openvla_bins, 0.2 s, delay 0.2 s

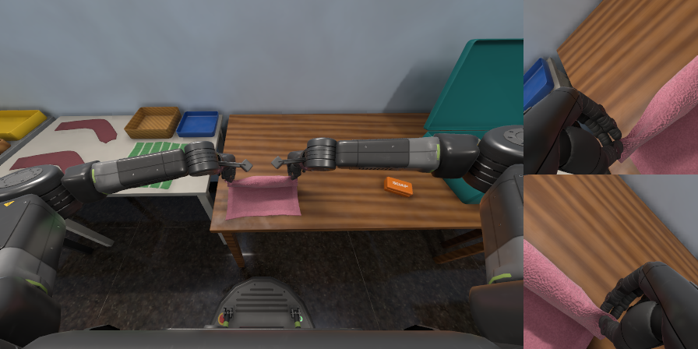R 112 6 629, 1 65 76, -16 -74 65, 2, tips 16 42 122, 21 58 125, 4 59 125, -12 55 122, -28 56 109. L -112 15 623, -1 65 76, -14 75 -65, 0, tips 17 -42 122, 21 -57 125, 4 -55 124, -13 -52 122, -27 -54 110. Base. Head 0 48. Camera 589, 0 -62 -78

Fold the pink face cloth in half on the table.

128 136 126 135 128 128 0 128 128 128 128 128 128 128 128 128 128 128 128 128 128 128 128 137 125 135 129 128 0 128 128 128 128 128 128 128 128 128 128 128 128 128 128 128 128 128 128 128 128
